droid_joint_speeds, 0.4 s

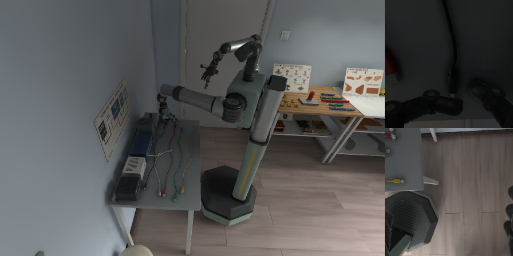R joints -9 119 33 141 -64 21 -133, 412 -277 309, 30 13 -95, 43 -91 0, 126, tips 0 -75 145, 23 74 147, 0 74 147, -23 74 147. L joints 89 -6 -123 44 -65 30 -27, 622 9 23, -11 -7 -99, 98 13 -12, 11, tips 0 34 145, 23 -97 133, 0 5 115, -23 -96 134. Torso joints 679. Base. Camera -70 1124 1016, 29 -72 -63, -91 -41 5

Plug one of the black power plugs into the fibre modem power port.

[0.01, 0.00, 0.00, 0.01, 0.00, 0.00, 0.00, 0.00, 0.000, 0.000, 0.000, 0.000, 0.000, 0.000, 0.000, 0.000, 0.000, 0.000, 0.000, 0.000, 0.00, 0.00, 0.00, 0.01, 0.00, -0.01, 0.01, 0.97, 0.000, -0.021, -0.036, 0.000, -0.018, -0.016, 0.000, -0.047, 0.048, 0.000, -0.022, -0.019, 0.001, 0.000, 0.000, 0.000]
